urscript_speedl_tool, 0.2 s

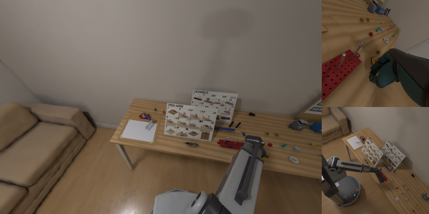R 694 817 356, 0 100 -2, 100 0 -1, 10, tips 15 33 122, 24 57 122, 6 59 123, -8 28 66, -16 31 57. Base. Camera 872, 0 68 73, 100 0 0

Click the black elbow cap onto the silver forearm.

speedl(in_tool([0.055, -0.170, -0.165, 0.03, -0.28, 0.01]), a=5)
rq_move(255)
set_thumb([0.000, 0.011, -0.006])
set_index([0.000, 0.000, 0.000])
set_middle([0.000, 0.000, 0.000])
set_ring([0.001, -0.001, -0.006])
set_little([0.000, 0.000, 0.000])
set_base([0.000, 0.000, 0.00])
